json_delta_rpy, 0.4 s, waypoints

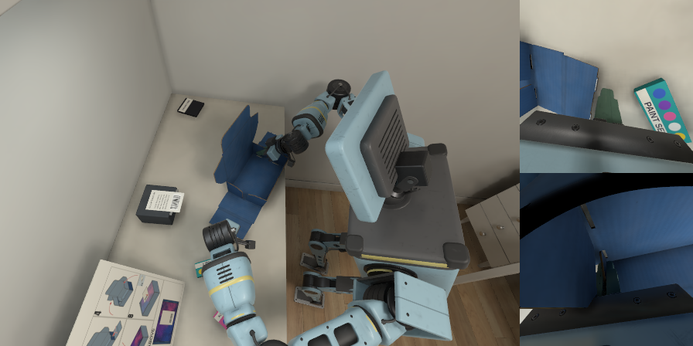R 536 -247 31, 65 -12 -75, 18 98 -1, 2. L 532 162 26, -5 -27 -96, 17 95 -27, 0. Base. Camera 447 406 863, 6 -55 -83, -96 -27 11

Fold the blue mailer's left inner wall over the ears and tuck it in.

{"right": {"position": {"x": 0.9, "y": -0.2, "z": -6.0}, "rotation": {"roll": -0.3, "pitch": -0.1, "yaw": 0.2}, "grip": 0.00}, "left": {"position": {"x": -13.7, "y": -12.2, "z": -11.0}, "rotation": {"roll": 1.0, "pitch": -0.3, "yaw": 1.0}}}
